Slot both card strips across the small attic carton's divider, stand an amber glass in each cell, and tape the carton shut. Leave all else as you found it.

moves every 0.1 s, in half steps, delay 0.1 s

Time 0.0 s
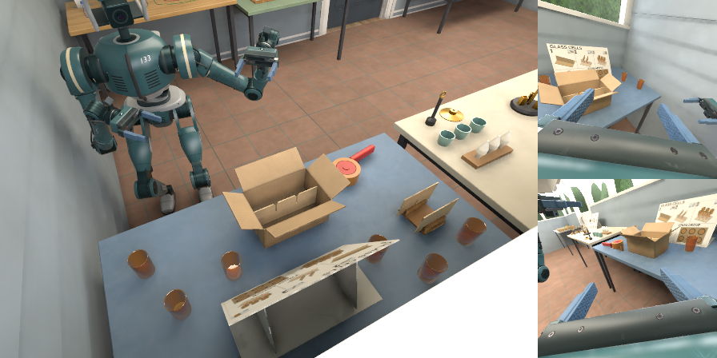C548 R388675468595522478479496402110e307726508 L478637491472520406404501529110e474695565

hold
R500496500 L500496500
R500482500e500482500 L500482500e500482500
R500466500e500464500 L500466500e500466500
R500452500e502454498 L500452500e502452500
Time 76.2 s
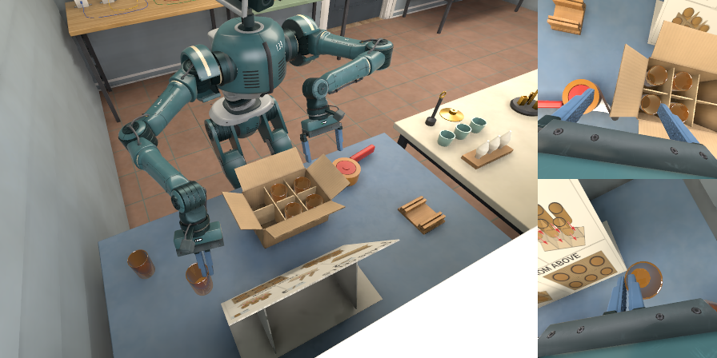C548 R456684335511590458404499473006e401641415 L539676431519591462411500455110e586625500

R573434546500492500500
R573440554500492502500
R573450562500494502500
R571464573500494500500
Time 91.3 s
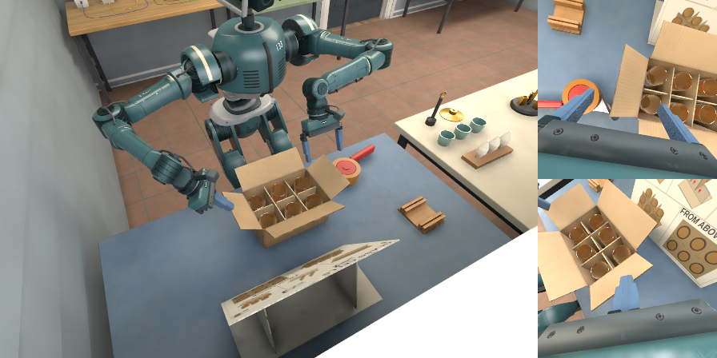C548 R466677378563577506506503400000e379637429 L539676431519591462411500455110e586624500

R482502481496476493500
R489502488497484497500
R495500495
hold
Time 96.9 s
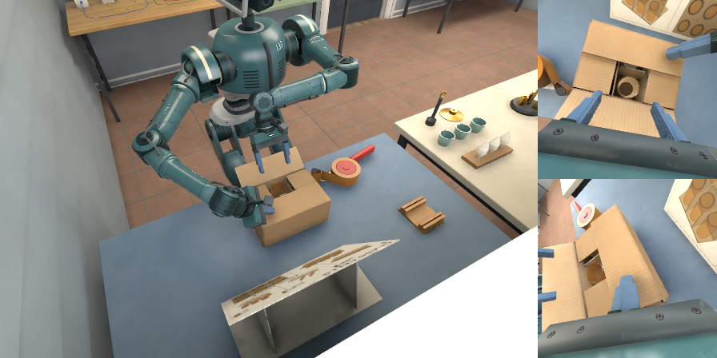C548 R496692387554574540524533409000e408648414 L498681425519590462411500454085e555627478

L464494590
L470506578
L483532545
L496556511
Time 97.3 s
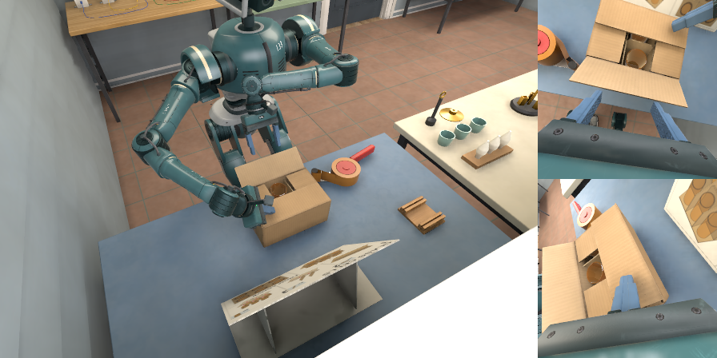C548 R495692388554574540524533409000e408648414 L491679444520590462411500454085e553626477

L503558493
L506544489
L513516477
L522490460
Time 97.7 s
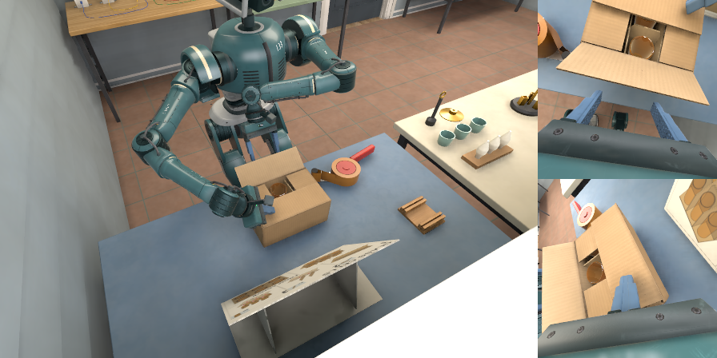C548 R495692388553574540524533409000e408648414 L490690444520591462411500454085e553631477

L526468449
L529464445
L535474437
L537488433
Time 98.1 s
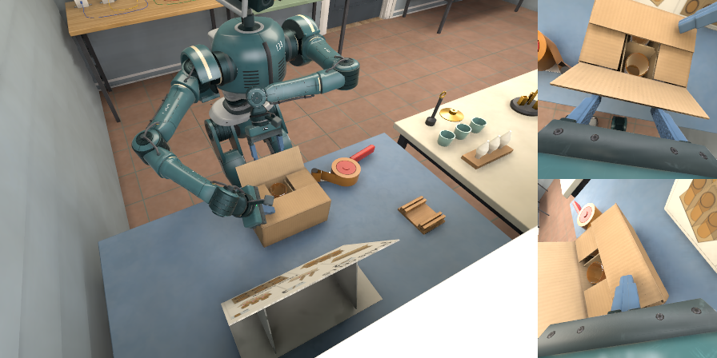C548 R495692388554574540524533408000e408648414 L495685435519591462411500454085e556629478

L538504430
R500510502 L538516430
L535530435
L530540442
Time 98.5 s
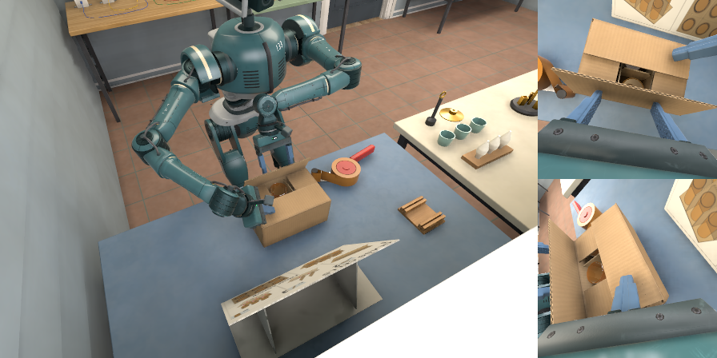C548 R495692388553574540524533409000e408648414 L503685421519591463411500454085e557629478

L525544454
L519542467
L512530481
hold
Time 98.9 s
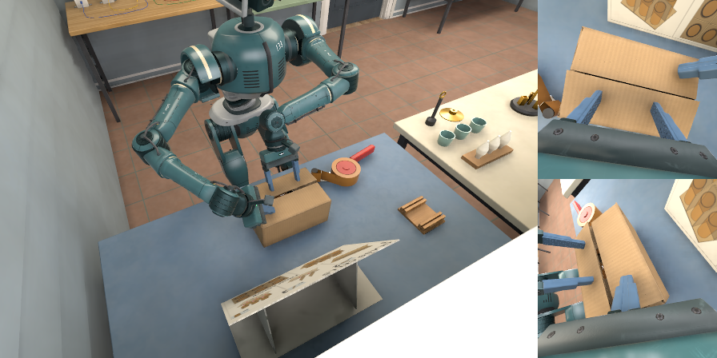C548 R495692388553574540524533409000e408648414 L507692412519591463411500454085e556634478

hold
R505488493 L497486507
R509466484 L493462516
R512446479 L490442521
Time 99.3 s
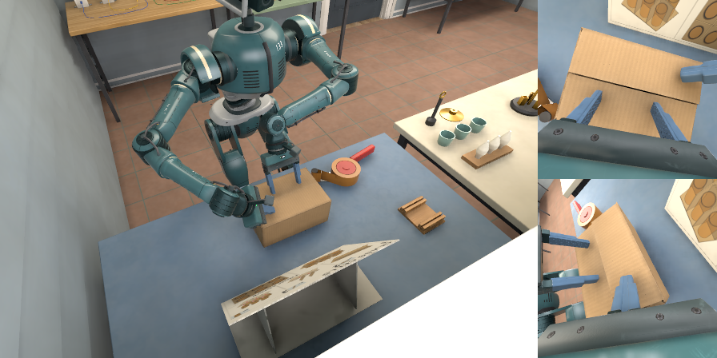C548 R496692388553574541524533409000e409648413 L508692412520590462411500454085e556634478

R511440485500502502500 L495436524
R516444509501510504500 L521438530500502500500
R522456534502520508500 L551446544500504500500
R527466558503528512500 L573454556500506498500
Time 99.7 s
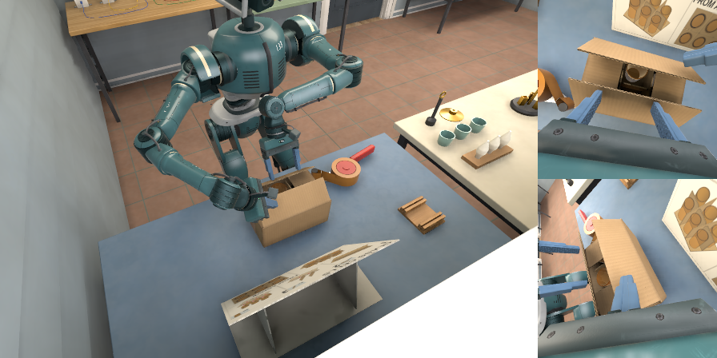C548 R498680386553575540521534408000e411644412 L508679417519590462411500454085e559627480

R531472569505532513540 L581456560498506498490
R532478573507534515540 L585460563498506498500
R532478573505536515540 L588460565500506498500e582474578
R530478571505536515533 L588464567500506498500
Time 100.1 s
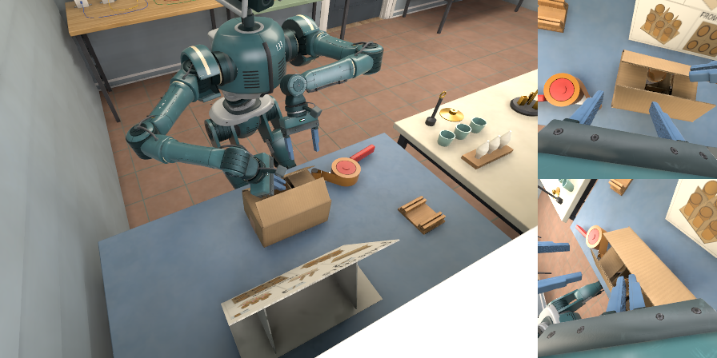C548 R505674399553579530497538408012e407641413 L525670429518590459409500458076e577622492

R530480573505534513500 L586468567500506500500
R532484573507534513500 L589474569500506500500
R532490573507536515500 L591476568500506498500
R533492575505536515500e542474487 L591478568498504498500
